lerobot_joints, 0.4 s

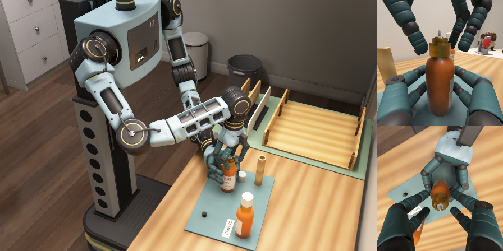R joints 50 27 -50 91 -127 107 160, 498 -143 140, -1 -1 -100, 41 91 -1, 41, tips 19 -28 131, 19 29 131, -19 28 131, -19 -29 131. L joints 13 2 -55 68 -138 -18 -118, 497 -144 73, 74 -67 0, -67 -74 0, 41, tips 18 28 131, 19 -29 131, -19 -29 130, -19 28 131. Torso joints 697. Base. Camera 770 -1023 953, -35 72 -60, 90 43 0
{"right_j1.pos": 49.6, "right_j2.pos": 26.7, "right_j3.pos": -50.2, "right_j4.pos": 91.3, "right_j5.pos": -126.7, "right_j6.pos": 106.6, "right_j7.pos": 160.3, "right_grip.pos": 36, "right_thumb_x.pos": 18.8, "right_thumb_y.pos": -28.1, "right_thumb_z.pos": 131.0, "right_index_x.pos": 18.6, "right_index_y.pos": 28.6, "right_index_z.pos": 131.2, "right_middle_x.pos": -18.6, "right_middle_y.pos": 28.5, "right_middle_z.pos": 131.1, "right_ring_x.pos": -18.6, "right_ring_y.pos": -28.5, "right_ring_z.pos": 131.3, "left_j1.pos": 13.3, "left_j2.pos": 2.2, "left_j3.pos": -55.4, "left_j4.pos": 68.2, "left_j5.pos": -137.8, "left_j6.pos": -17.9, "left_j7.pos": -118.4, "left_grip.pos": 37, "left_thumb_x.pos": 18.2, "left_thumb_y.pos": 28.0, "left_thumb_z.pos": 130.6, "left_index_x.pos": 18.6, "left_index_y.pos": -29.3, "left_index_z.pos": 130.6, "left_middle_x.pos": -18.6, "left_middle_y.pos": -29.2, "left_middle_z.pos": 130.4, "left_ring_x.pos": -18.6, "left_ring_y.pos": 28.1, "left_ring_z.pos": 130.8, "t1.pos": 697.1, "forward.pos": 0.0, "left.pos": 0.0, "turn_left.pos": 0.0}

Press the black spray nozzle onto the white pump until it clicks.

{"right_j1.pos": 53.1, "right_j2.pos": 31.7, "right_j3.pos": -49.3, "right_j4.pos": 94.4, "right_j5.pos": -121.2, "right_j6.pos": 109.0, "right_j7.pos": 149.8, "right_grip.pos": 36, "right_thumb_x.pos": 19.0, "right_thumb_y.pos": -28.2, "right_thumb_z.pos": 131.1, "right_index_x.pos": 18.6, "right_index_y.pos": 28.1, "right_index_z.pos": 131.1, "right_middle_x.pos": -18.6, "right_middle_y.pos": 28.4, "right_middle_z.pos": 131.2, "right_ring_x.pos": -18.6, "right_ring_y.pos": -28.1, "right_ring_z.pos": 131.2, "left_j1.pos": 13.2, "left_j2.pos": 2.2, "left_j3.pos": -55.3, "left_j4.pos": 68.4, "left_j5.pos": -137.8, "left_j6.pos": -17.7, "left_j7.pos": -118.6, "left_grip.pos": 24, "left_thumb_x.pos": 18.7, "left_thumb_y.pos": 6.6, "left_thumb_z.pos": 124.2, "left_index_x.pos": 19.6, "left_index_y.pos": 6.1, "left_index_z.pos": 115.7, "left_middle_x.pos": -17.6, "left_middle_y.pos": 6.5, "left_middle_z.pos": 115.6, "left_ring_x.pos": -17.6, "left_ring_y.pos": -6.9, "left_ring_z.pos": 116.8, "t1.pos": 696.4, "forward.pos": 0.0, "left.pos": 0.0, "turn_left.pos": 0.0}
